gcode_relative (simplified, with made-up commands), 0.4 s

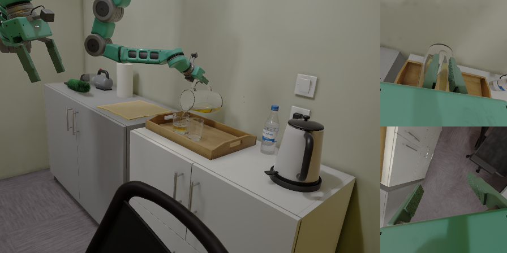R 543 -25 359, 6 33 -94, 92 -39 -8, 104. L 2 596 247, -42 75 -50, 87 49 0, 21. Base. Camera 1405 133 499, -91 26 -31, 25 97 7

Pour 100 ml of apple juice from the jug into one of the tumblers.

T2 G91 G1 X-3.5 Y7.2 Z-7.0 A-2.5 B-1.7 C0.0 S0.1
